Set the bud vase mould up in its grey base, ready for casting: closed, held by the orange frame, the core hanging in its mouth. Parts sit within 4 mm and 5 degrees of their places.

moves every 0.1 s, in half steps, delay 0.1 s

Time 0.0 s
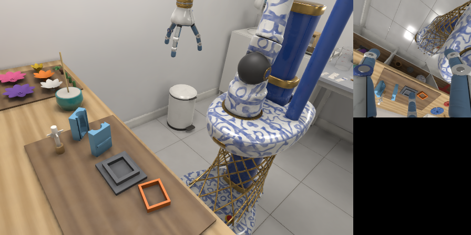C536 R512576477499600500567501426142t500418647i571541647m429541647e590496463

hold
B504499500
B513495500
B524491500
B532488500
B534487500
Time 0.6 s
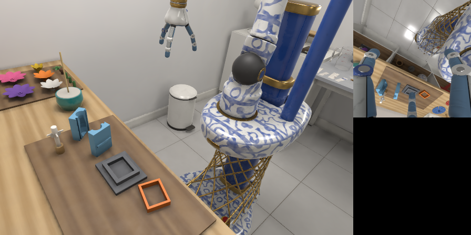C536 R504576474499600500567501426142t500418647i571541647m429541647e585496461

B531488500
B524491500
B513495500
hold
hold
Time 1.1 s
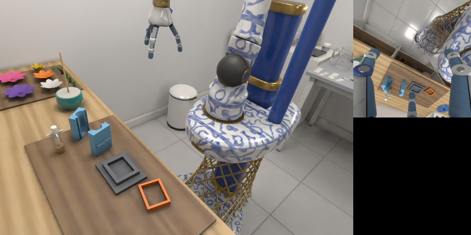C536 R492576469500600500567501426142t500418647i571541647m429541647e571496455

hold
hold
hold
R491502493t500501500i499500500m501500500
R482508485500502500500t500507500i494497500m506497500
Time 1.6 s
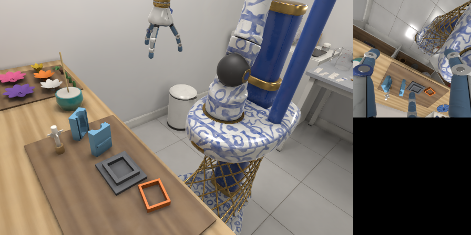C536 R492576469499600500567501426142t500418647i571541647m429541647e570496455

R469514474500506500500t500512500i490494500m510494500
R457516463500512500500t500511500i491494500m509494500
R448520456500524500500t500509499i491495499m509495499
R443524450500534500500t500506500i491495500m509495500
R442526449502540499500t500505500i490495500m510495500
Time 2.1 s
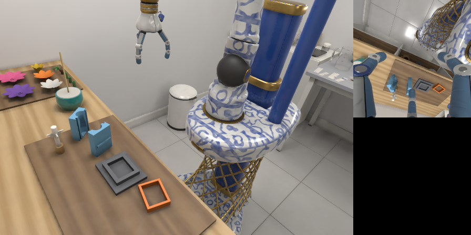C536 R481581460500600501556500417118t500433647i558533647m443533647e558493445

R443524450502544499500t500505500i490494500m510494500
R444524452500546500500t500507500i490494500m510494500
R445526454501546502500t500508500i490494500m510494500
R445526454501546502500t500508500i490494500m510494500
R445524454500546500500t500508500i490494500m510494500
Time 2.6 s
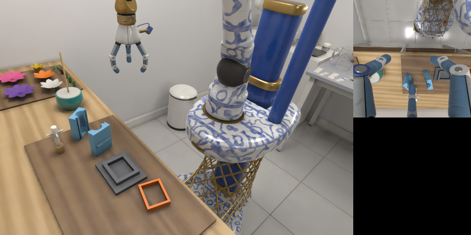C536 R465588446502600502516502401088t500443647i543525647m457525647e536495420

R444524452500544500500t500508500i490494500m510494500
R444526452503544501500t500508500i489494500m511494500
R445526454503546501500t500511500i490494500m510494500e448542447
R446528453501546502500t500512500i495497500m505497500e450546451
R446528453501546502500t500512500i496498500m504498500
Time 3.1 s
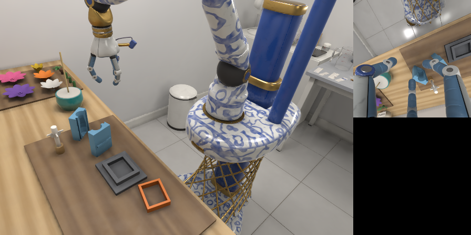C536 R449595433504600503473504404056t500457647i528516647m472516647e520505404

R446528453501546502500t500512500
R445530454503544501500t500505498i491495497m509495497
R446532455503542501500t500502500i499499500m501499500
R444536452501536502500t500503499i498498499m502498499e454558474
R441542451501530502500t500509498i493496497m507496497
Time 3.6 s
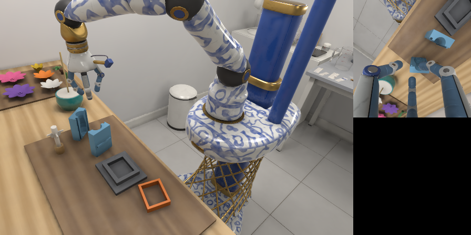C536 R434604420505600504436507423040t500469646i522513646m478513646e507519394

R449544458500518500500t500502501i502501501m498501501
R462544467498508501500t500499501
R477536481
R490524494
R497512499i501501500
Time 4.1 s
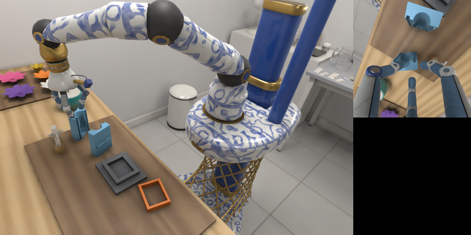C536 R423615411506600504428507431040t500471646i524514647m476514647e497533390

hold
hold
hold
hold
R501504502
R501510502501498502500
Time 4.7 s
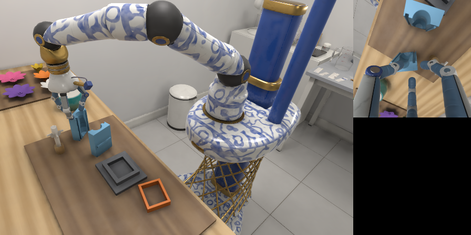C536 R423616411505600504428506431041t500471646i525514647m476514647e497533390

R499518503501496502500
R499524503t500502500i497498500m503498500
R499526503t500505500i495497500m505497500
R502524499
R502516499t500505500i495497500m505497500
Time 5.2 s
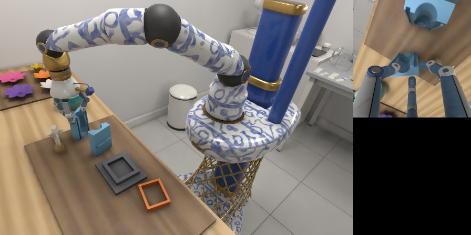C536 R423622412505600504429506430035t500474646i522513647m479512647e496535390

R500510500t500505500i495497500m505497500
Rt500505500i499500500m505497500e499508494
Rt500505500m505497499
Rt500501500i498499499m502499499
Rt500508496i487492494m512493493
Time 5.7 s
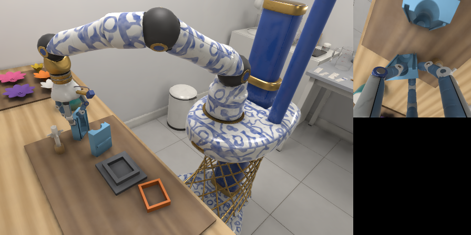C536 R423624412505600504429506430025t500480647i519511647m484509647e496537389

Rt500514493i479487489m520488488
Rt500515492i479488488m520488487
Ri481489489m519489489
hold
R500496500
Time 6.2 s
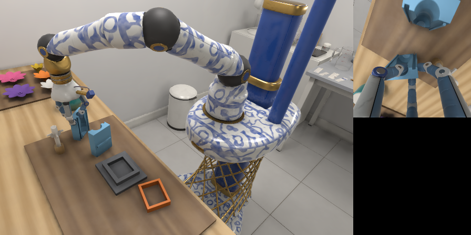C536 R423624412505600504429506430021t500481646i516510646m485508646e496537389

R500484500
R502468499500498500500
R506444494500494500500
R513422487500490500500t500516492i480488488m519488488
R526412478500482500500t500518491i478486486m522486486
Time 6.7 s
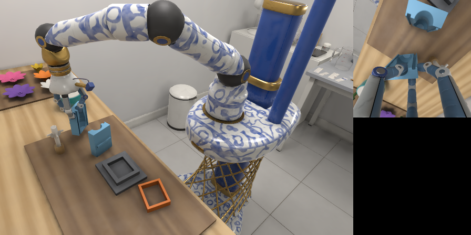C536 R424615411504600504431506428021t500481646i516510646m485508646e498533390

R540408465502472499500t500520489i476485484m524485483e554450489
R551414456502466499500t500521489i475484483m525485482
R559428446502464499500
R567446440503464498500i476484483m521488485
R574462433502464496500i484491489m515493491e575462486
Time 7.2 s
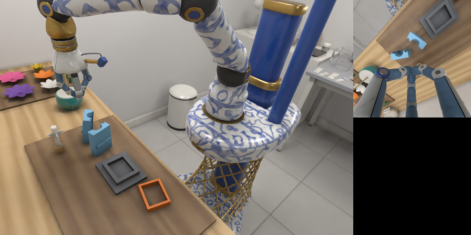C536 R437592399502600506454506411000t500491642i506503641m496500639e514518388

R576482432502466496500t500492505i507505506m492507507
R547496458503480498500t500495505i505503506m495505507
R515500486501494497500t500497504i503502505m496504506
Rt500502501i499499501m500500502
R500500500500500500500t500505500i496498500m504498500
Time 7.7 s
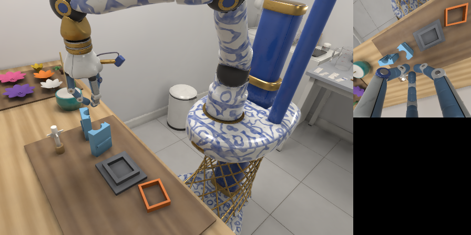C536 R449589388502600508472508404009t500486647i511506647m491505647e528511386

Rt500505500i495497500m504498500
Rt500505500i496498500m504498500
Rt500501500i499500500m499501500
R499506503t500493499i507504499m493504499
R497518506500496500500t500488499i511507499m488507499
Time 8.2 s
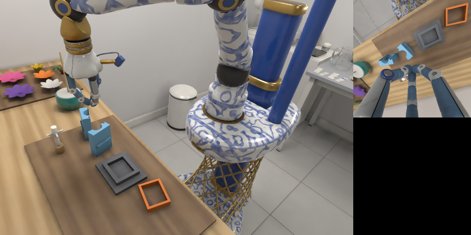C536 R449589388502600508472508404002t500491647i507504647m493504647e528511386

R493532509500488500500t500483500i515509500m485509500
R493544511498478501500t500486500i513508500m487508500
R492554514497468502500
R490564515497462502500
R492566514499464503500
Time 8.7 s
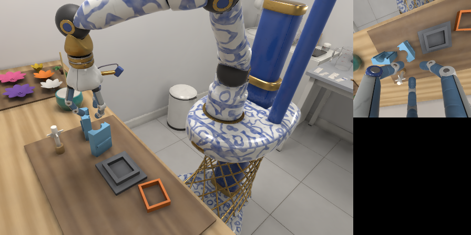C536 R447601391500600507492507401040t500472646i524514646m476514646e525512387

R493560511499472503500e485512495
R497546506499482503500
R499532503
R501518502
R500506500
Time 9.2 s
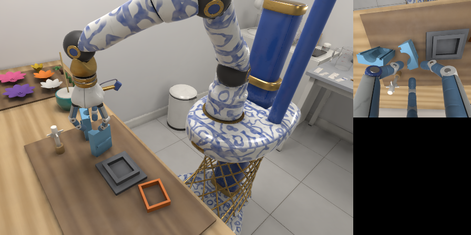C536 R446614393498600507511507401042t500471646i525515646m475514646e521515386

hold
hold
R500504500
R500512500
R500522500
R500528500t500502500i498499500m501499500
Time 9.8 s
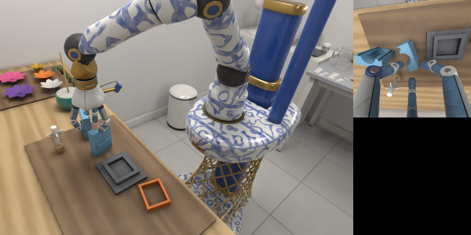C536 R446616393497600507511507401042t500471646i525515646m475514646e520516385

R500528500t500504500i496498500m503498500
R500526500
R500518500t500504500i496498500m503498500
R500512500t500504500i496497500m503498500
R500506500t500504500m503498500
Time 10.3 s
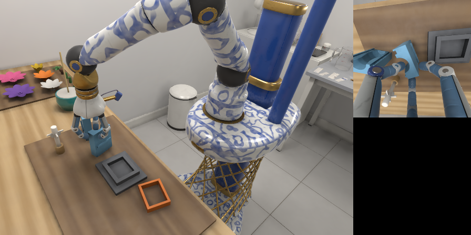C536 R446623393497600507510507401034t500475646i521513646m478513646e517518384

Rt500504500i496497500m503498500
Rt500504500i496498500m504498500
Rt500504500i496498500
Rt500499500i498499500m499500500
Rt500507497i490494495m510494495
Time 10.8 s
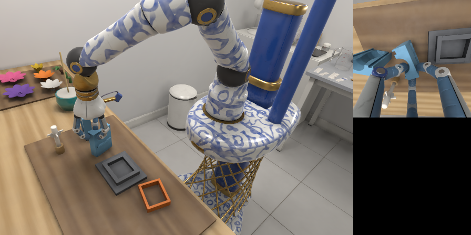C536 R446624393497600507510507401024t500480647i516510647m481511647e517519384

Rt500516492i480488487m520488488
Rm521488488
R500496500i483490489m518489490
R502486499i483490490
R505472497500496500500
R517462490500482500500e526478505
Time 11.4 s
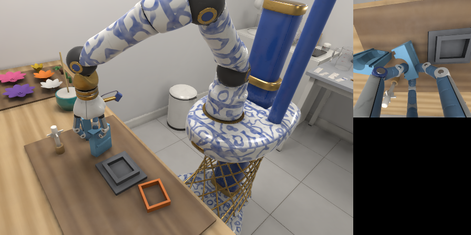C536 R446623393497600507511507401021t500481646i514508646m483510646e518518384

R529458483500468500500e538468513
R540464477498452501500t500517492i481489488m520488488e543462521
R545470474498440501500t500519490i478487486m522486486
R547476470501436502500t500521488i476486483m525485483
R547480470501436502500
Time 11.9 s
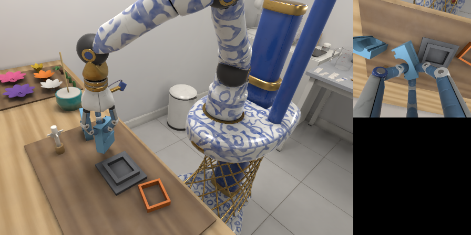C536 R454613388494600504545506411020t500482646i514508645m483510645e528509389

R549482469501434502500m524485484
R550484470502436503500t500520489m524484484
R550490470502438503500
R549496469504440502500
R547508470504452502500e524492509
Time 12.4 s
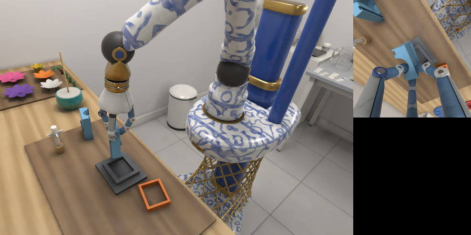C536 R468609379489599501589510455020t500482646i514508645m483510645e538500400

R542520473503468501500
R527526482500484500500
R510526494
R503516501
R502504499500500500500
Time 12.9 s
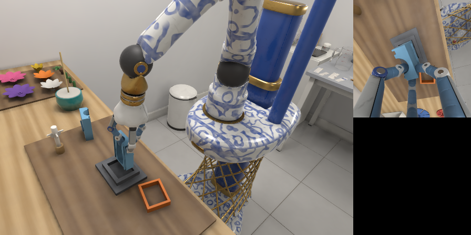C536 R477614373488599499597511480020t500482646i514508645m483510645e541500399

hold
hold
R498500501i477485484
R497502499
R496506498503500501500
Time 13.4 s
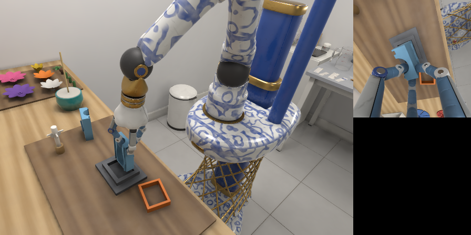C536 R477615373488599499597511480020t500482646i514508645m483510645e541500399

R496510498
R499510498
R500508500
R500508500
R500508500t500521489m523483484
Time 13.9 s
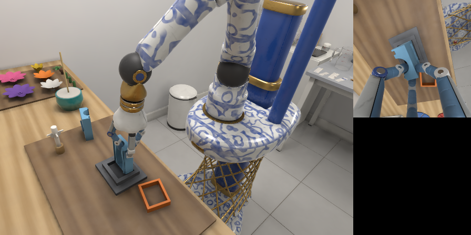C536 R476618372488599501597512480020t500482646i514508645m483510645e540501396

R501508502
R501510502
R500510500
R500508500
R501508502
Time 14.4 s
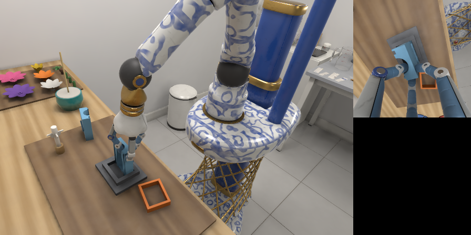C536 R476621372488599501597512480020t500482646i514508645m483509645e538502395

R501508502
R500498500
Ri479486485
hold
hold
hold
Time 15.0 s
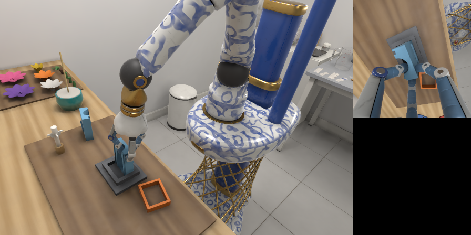C536 R476621372488599500597512480020t500482646i513508645m483509645e538502395

hold
R499502503t500512494i488491493m514490493
Rt500501500i499499500m502499500
Rt500499500i501500500m499500500
Rt500499500i501501500m499500500
Rt500498499i502501499m499500499
R500502500t500498500i502501500m499501500
R500500500t500495500i507503500m496502500
R500490500i506503501m495503500
R500476500i505503501
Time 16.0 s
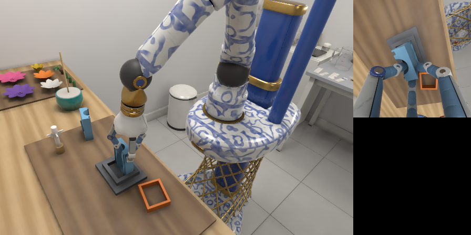C536 R476621373488599501597512480029t500477646i517510645m479512646e538502395

R497462502i503502501m499501501
R491452508500502500500t500497501i503502501m499501501
R477456520499512498500i503502500
R464468533500526496500t500497500
R453480539498540497500
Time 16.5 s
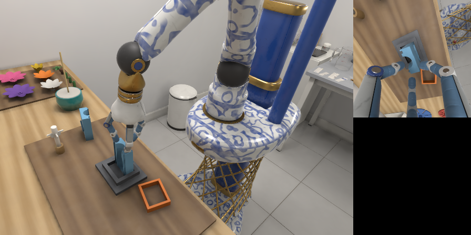C536 R474611375488599500596512476040t500473647i523514647m476514647e540499401

R453486542498552497500t500499500
R453490542497558495500e475516478
R450494541498560497500
R450496541500558496500
R451496543500558496500
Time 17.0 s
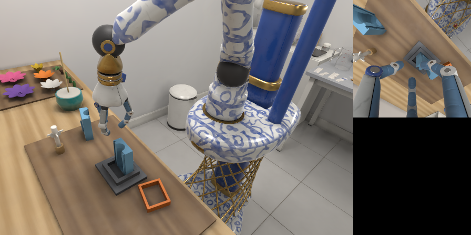C536 R461607386493600503574507433042t500471647i525515646m475514647e534502397

R453498542501558497500
R453500542501558497500
R453502542502558499500e457532479
R451504543502558499500e457536479
R451506543502558499500
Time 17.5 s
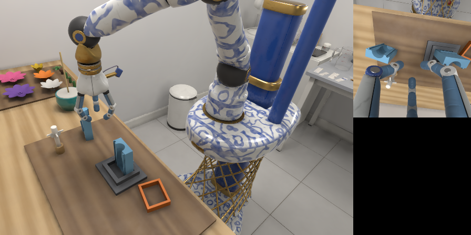C536 R447607399499600505526505404042t500471647i525515646m475514647e522510392

R450510546502554499500
R451520543502540499500
R453530539502524499500
R468532528501512502500
R487528513
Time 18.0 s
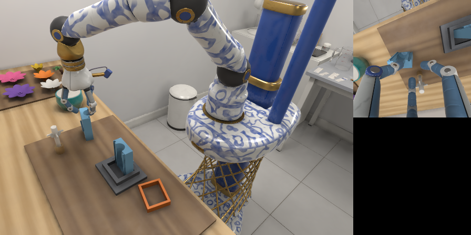C536 R434612411503600507483507402042t500471647i525515646m475514647e507521391

R499516503
R500506500
R500500500500500500500
hold
R500500500
R502504499
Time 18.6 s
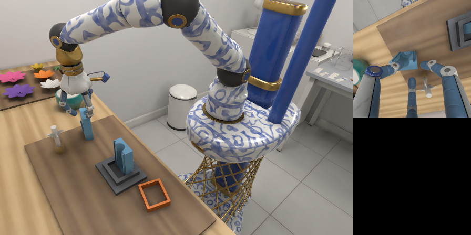C536 R432616412502600507481507402042t500471647i525515646m475514647e505523391

R502510499
R501518502
R501524502t500502500i499499500m502499500e495512491
R500526500t500505500i496498500m505497500
R500524500t500505500
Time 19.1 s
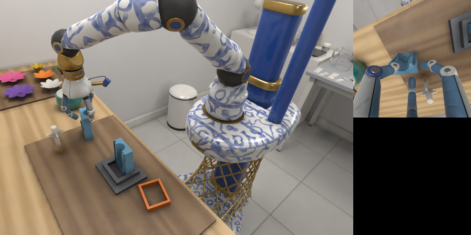C536 R433620412503600507481507402040t500472647i524514646m476514647e504525390

R500518500t500505500i496498500m505497500
R500512500t500505500i496497500m505497500
R500506500t500505500m505497500
Rt500505500i496497500m505497500
Rt500499500i496498500m505497500
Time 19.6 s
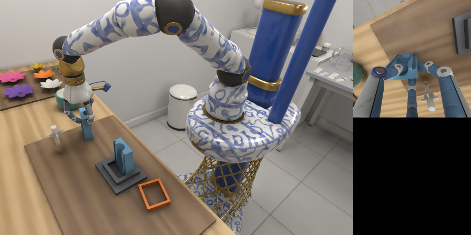C536 R432624412502600507481507402025t500479647i519511647m483509647e503527390

Rt500503499i497498499m504498498
Rt500513494i486492492m515492491
Rt500521489i477487485m523487483
Rt500523487i474485482m526485481
Rt500522488
Ri475484483
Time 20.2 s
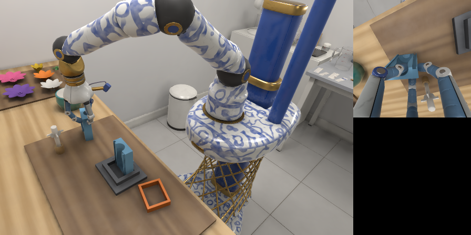C536 R433624412502600507481507402020t500482646i516510646m487508646e503527390

R502488499
R504472495
R514458476501498502500
R528448449501494502500
R543448423502490499500e560470472
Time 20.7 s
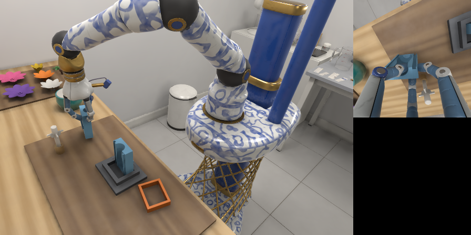C536 R434619410502600507482507402020t500482646i516510646m487508646e506524389

R553456406503486498500e566476466
R557470396503484498500e567480467
R562482396503484498500e563486469
R567496397503484498500e559492470
R571508400503484498500i476483483m524484483e557498471
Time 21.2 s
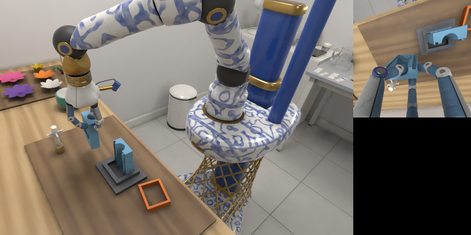C536 R448609384501600509495509401020t500482646i516510646m487508646e524517381

R568518418502488499500e550500475
R565526441500492500500
R550524470
R536518497
R520510507
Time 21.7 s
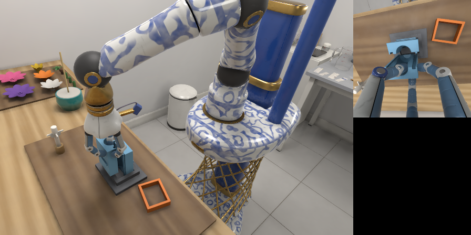C536 R466614365500599511505511401020t500482646i516510646m487508646e537516376

hold
R500498500501500497500
R498498501
hold
hold
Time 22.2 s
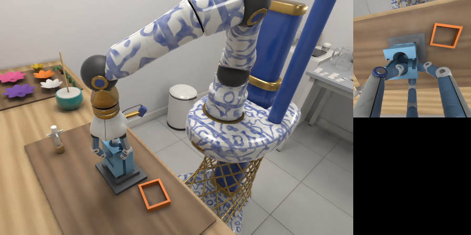C536 R468615366501599511505511401020t500482646i516510646m487508646e538515376

R501502502
R503504505
R506504506
R506502506501498502500i476482483m523484483
R505502504
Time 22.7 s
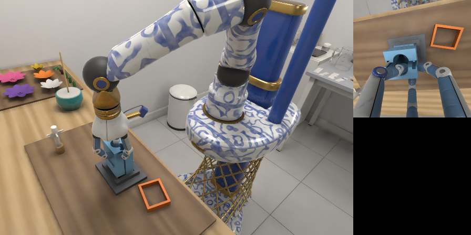C536 R469616366501599511505511401020t500482646i516510646m487508646e538515376

R503504505
R502506503
R501506502
R500508500502500499500
R500510500
